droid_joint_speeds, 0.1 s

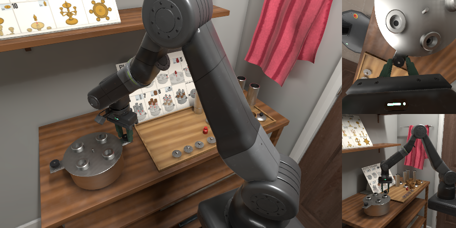R joints -41 42 85 0 52 -88, 485 289 122, 0 0 -100, 77 63 0, 38. Torso joints 494. Base. Camera -124 322 703, 73 -27 -63, -35 -94 -1

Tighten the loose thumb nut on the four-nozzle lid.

[0.01, -0.01, 0.01, 0.03, -0.02, -0.04, 0.87, 0.000, 0.000, 0.000, 0.00]
